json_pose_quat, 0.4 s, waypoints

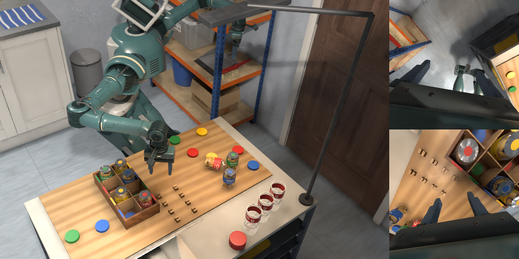R 300 -539 145, 1 0 -100, -99 -16 -1, 62. L 462 264 252, 0 0 -100, 0 -100 0, 110. Base. Camera 622 -1526 1292, -15 73 -67, 97 23 4
{"right": {"position": [0.300, -0.539, 0.145], "rotation": [0.004, -0.763, 0.646, -0.006], "gripper": 0.062}, "left": {"position": [0.462, 0.264, 0.252], "rotation": [0.001, 1.000, 0.001, 0.000], "gripper": 0.110}, "base": [0.000, 0.000, 0.000]}

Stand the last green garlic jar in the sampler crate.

{"right": {"position": [0.299, -0.539, 0.145], "rotation": [0.004, -0.759, 0.651, -0.005]}, "left": {"position": [0.461, 0.264, 0.252]}, "base": [0.019, 0.022, 0.031]}
